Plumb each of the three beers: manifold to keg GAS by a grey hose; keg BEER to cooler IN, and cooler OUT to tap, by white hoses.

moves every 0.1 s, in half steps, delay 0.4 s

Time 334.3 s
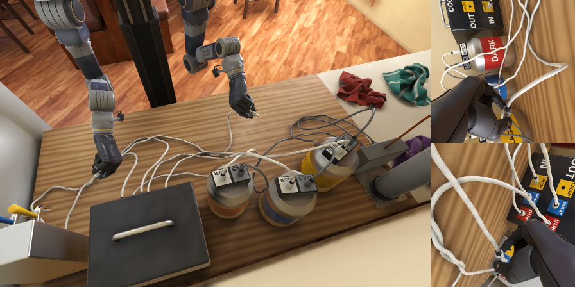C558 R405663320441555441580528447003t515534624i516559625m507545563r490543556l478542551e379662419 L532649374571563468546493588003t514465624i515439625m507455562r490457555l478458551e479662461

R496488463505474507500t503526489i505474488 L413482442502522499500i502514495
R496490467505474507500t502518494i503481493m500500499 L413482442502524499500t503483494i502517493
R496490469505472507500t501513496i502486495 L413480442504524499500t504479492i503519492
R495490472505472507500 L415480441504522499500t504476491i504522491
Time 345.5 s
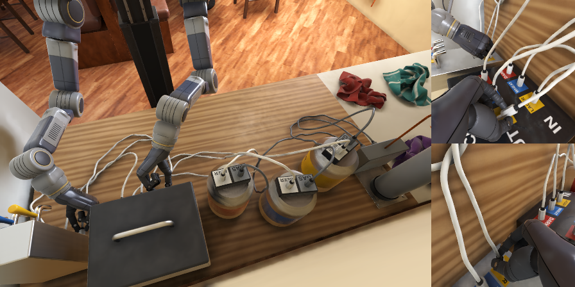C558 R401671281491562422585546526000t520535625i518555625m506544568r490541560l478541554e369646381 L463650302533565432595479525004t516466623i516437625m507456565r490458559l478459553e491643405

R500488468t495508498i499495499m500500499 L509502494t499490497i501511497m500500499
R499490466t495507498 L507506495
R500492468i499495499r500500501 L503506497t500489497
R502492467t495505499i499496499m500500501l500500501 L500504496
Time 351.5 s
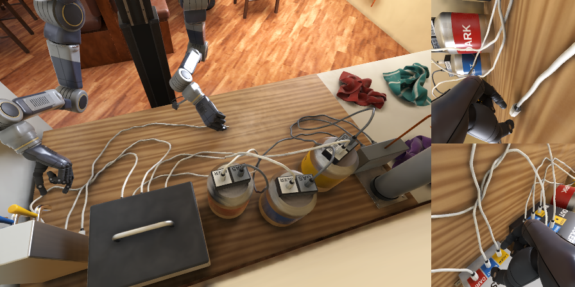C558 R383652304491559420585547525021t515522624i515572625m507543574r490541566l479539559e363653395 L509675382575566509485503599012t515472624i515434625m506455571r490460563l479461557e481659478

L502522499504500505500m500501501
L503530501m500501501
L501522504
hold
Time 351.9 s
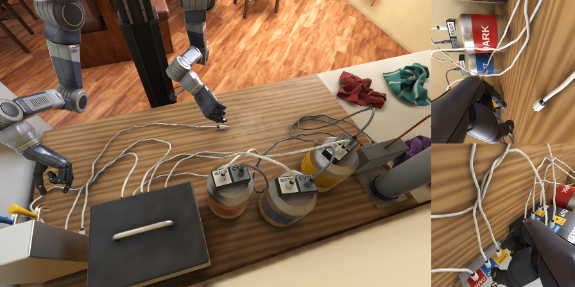C558 R383652304491559420585547525021t515522624i515572625m507543574r490541566l479539559e363653395 L509663382575566508485504599012t515472624i515434625m506456573r490460566l479461560e482660473

L501502502
hold
hold
L499504503501506502500
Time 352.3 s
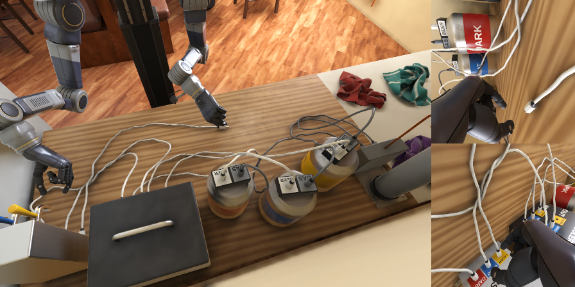C558 R383652304491559420585547525021t515522624i515572625m507543574r490541566l479539559e363653395 L509669382574567510485502599012t515472624i515434625m506457574r490460566l479461560e481660475

L497510503501512502500
L495514504500516500500
L494518502500518500500
L494528502500516500500
L497536503500512500500
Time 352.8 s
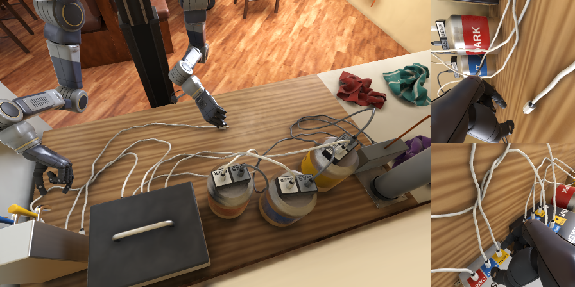C558 R383652304491559420585547525021t515522624i515572625m507543574r490541566l479539559e363653395 L509669382574567508488502599012t515472624i515434625m506457574r490460566l479461560e481660476

L499534503500508500500
L499530503t500497500i500504500
L499522503498502501500t500496500
L501514502t500496500i500505500
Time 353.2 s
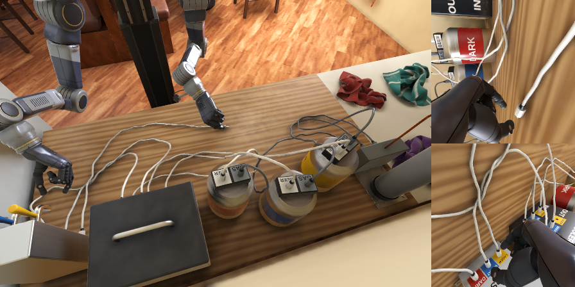C558 R383652304491559420585547525021t515522624i515572625m507543574r490541566l479539559e363653395 L508675382574567499500501600012t515472624i515434625m506457574r490460566l479461560e480657483

L501506502t500496500i501505500
Lt501496500i501505500
Lt501496500i501506500
Lt501495498i501508497
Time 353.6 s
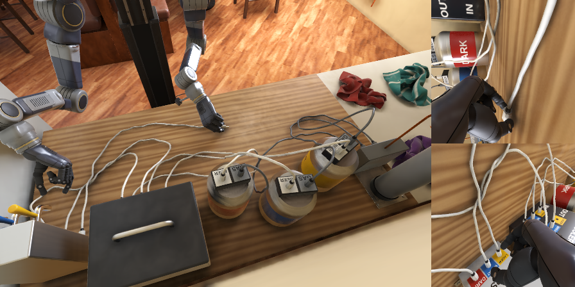C558 R383652304491559420585547525021t515522624i515572625m507543574r490541566l479539559e363653394 L508681382574567496503502600007t514469624i515437625m506457574r490460566l479461560e479656486

Lt502483494i503518493m500500497r500499498l500499498
Lt504472488i506528486r500500497l501500497
Lt504470487i506529486m500500497l501500497
L499500503m500500497r500500497l501499497
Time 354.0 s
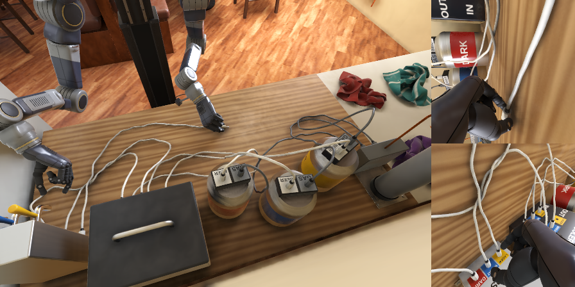C558 R383652304491559420585547525021t515522624i515572625m507543574r490541566l479539559e363653394 L508681382574567496503502600005t514468625i515439626m506457574r490460566l479461560e479656486

L493486503503502501500i506529486m500500497r500500497l501500497
L486468501502506499500m500500497l500500498
L477454496501516497500t503478492i504522491m500500497r499500497l500500498
L470450488503526497500t502487496i502515495m500500497l500500498
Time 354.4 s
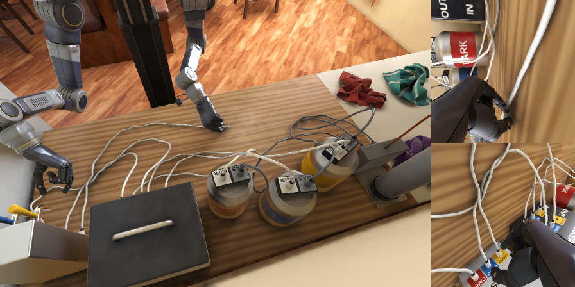C558 R383652304491559420585547525021t515522624i515572625m507543574r490541566l479539559e363653395 L508681382574567496503502600002t514466624i516441625m506456571r491460562l479461556e479656486

L461448472505534496500i502514495m500500497r500499497l500499498
L452448454505536496500m500500497r500499498l500499498
L446450440505536496500t503485495i503515494m500500497
L442452430505538496500m500499498r500499499l500499499
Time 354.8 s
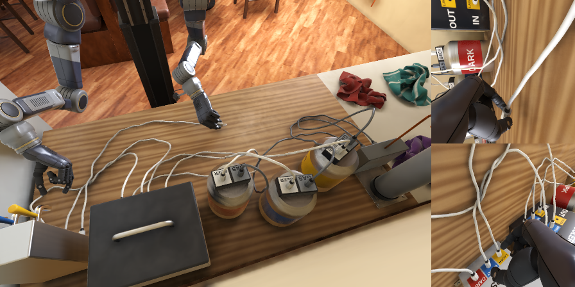C558 R383652304491559420585547525021t515522624i515572625m507543574r490541566l479539559e363653394 L504674381574566491512500599003t514466624i516441625m506456567r490460559l479460554e480656486

L442454428505536496500t503482494i503518493
L442456428505534496500t503479492i503521491m500499499r500499499
L441456426503534497500t503476491i504524490r499499499
L443454426503534497500t504473489i505526488
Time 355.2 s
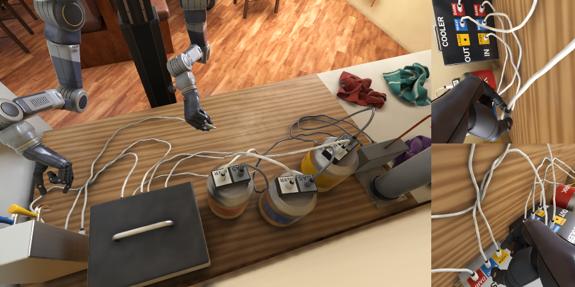C558 R383652304491559420585547525021t515522624i515572625m507543574r490541566l479539559e363653394 L493662369571565473539496592003t514467624i516441625m507456564r490459557l479459552e483660475

L443454426505534496500t504470487i506529486r500499500
L441454426505534496500
L443454426506534498500
L445456425506536498500
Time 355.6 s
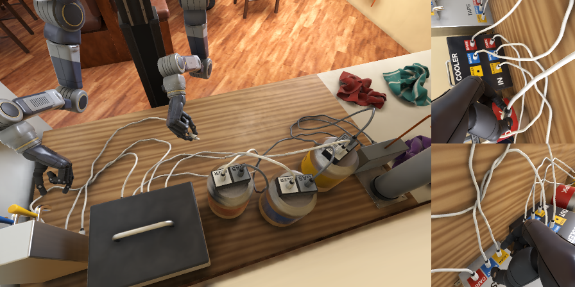C558 R383652304491559420585547525021t515522624i515572625m507543574r490541566l479539559e363653395 L479653351564563457561491579003t514467624i516441625m507455563r490458556l478459551e485663452

L450458427503536497500
L453462430503536497500
L468474440506534498500
L482486449506530498500
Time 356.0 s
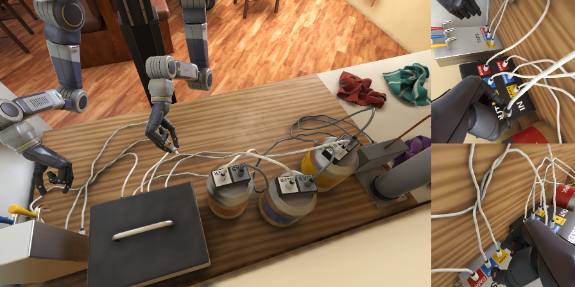C558 R383652304491559420585547525021t515522624i515572625m507543574r490541566l479539559e363653395 L466643333554564445579485559003t514466624i516441625m507455562r490457556l478459551e485657427

L497498458502524499500
L507506467502518499500
L510510477
L509510484t504478492i504522491r499499499
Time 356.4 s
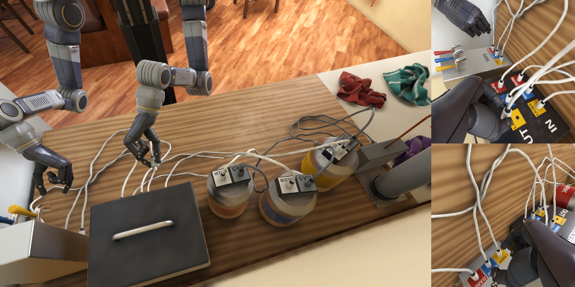C558 R383652304491559420585547525021t515522624i515572625m507543574r490541566l479539559e363653395 L456636318540565435591480536003t514466624i516441625m507455562r490457556l478459551e486647410

L505506491498502501500t503486495i503514495l500499499
Lt502487496i502513496
Lt502487496i501514495
hold
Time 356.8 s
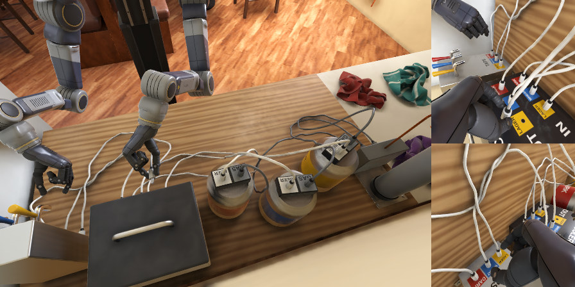C558 R383652304491559420585547525021t515522624i515572625m507543574r490541566l479539559e363653395 L457638310533566432594479526003t514466624i516441625m507455562r490457556l478459551e487643405

hold
hold
hold
L504504505503498501500
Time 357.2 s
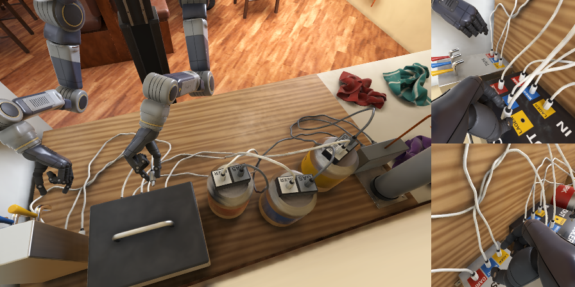C558 R383652304491559420585547525021t515522624i515572625m507543574r490541566l479539559e363653395 L457638310532565432595479525004t515467624i516440626m507455562r489456555l478458550e488643405

L507514506507498502500
L510524505510498503500
L514530503510498503500
L515532500507498502500
L512530497505498502500
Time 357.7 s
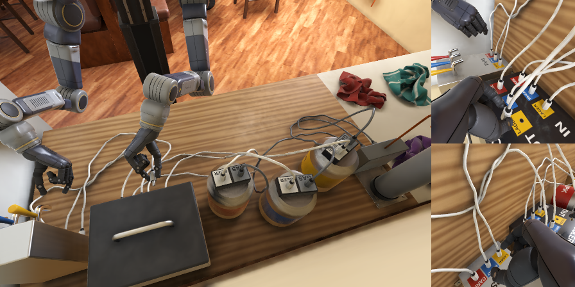C558 R383652304491559420585547525021t515522624i515572625m507543574r490541566l479539559e363653395 L458639310533567433594479526004t515467624i516440625m507455562r489456555l478458550e488643405

L507520491
L506512487502500499500
L504506488
L502502493
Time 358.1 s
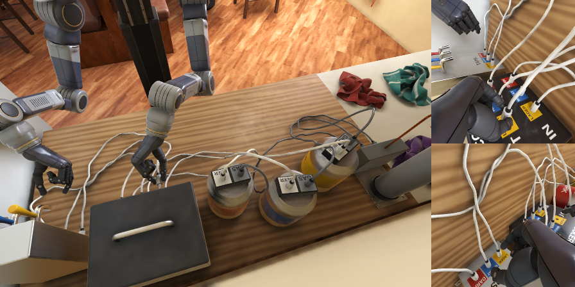C558 R383652304491559420585547525021t515522624i515572625m507543574r490541566l479539559e363653395 L460646310532571438594479526004t515467624i516440625m507455562r489456555l478458550e488644406

L501498497
hold
L501498502
hold
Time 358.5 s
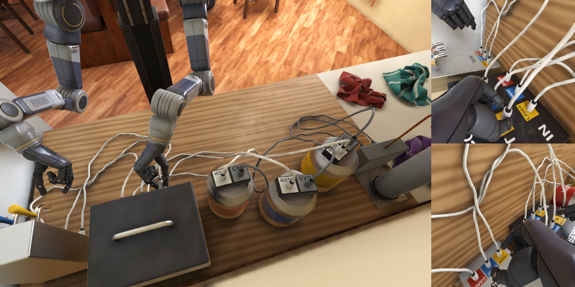C558 R383652304491559420585547525021t515522624i515572625m507543574r490541566l479539559e363653395 L461649307533572439594479525004t515467624i516440625m507455562r489456555l478458550e488643405

hold
L503500501
L503500497
L502502495498502501500
L502502493
L503502492
L502500493
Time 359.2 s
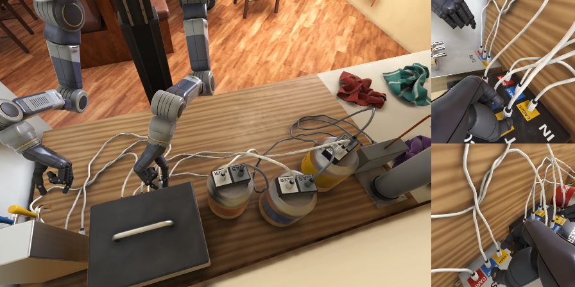C558 R383652304491559420585547525021t515522624i515572625m507543574r490541566l479539559e363653395 L461650306533572439594479525004t515467624i516440625m507455562r489456555l478458550e488643405

L501500497
L500500500
L497498499
L497498499
